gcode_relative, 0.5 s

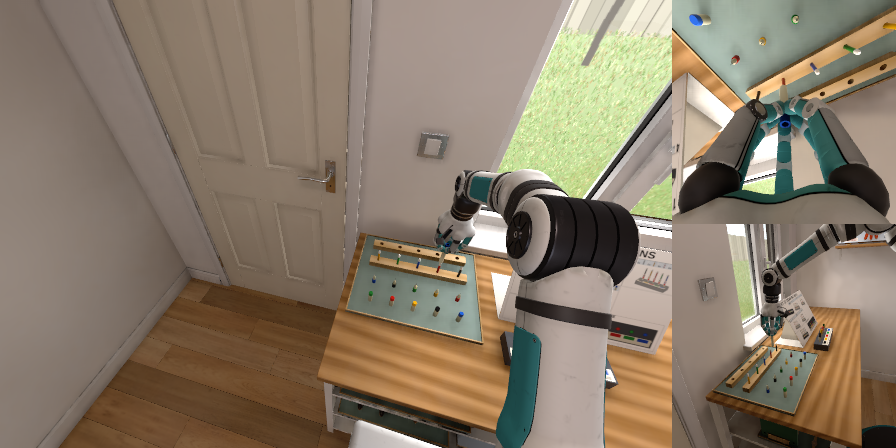R 707 48 178, 8 0 -100, 99 15 8, 8, tips 0 -9 147, 11 -3 147, 8 10 148, -8 12 148, -11 -3 147. Base. Camera 23 211 845, 70 21 -68, 28 -96 0

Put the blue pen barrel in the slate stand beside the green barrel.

G91 G1 X-54.5 Y-107.9 Z1.6 A-0.1 B0.8 C0.0 S0.0
M100 (ring) -1.0 -0.4 -0.5
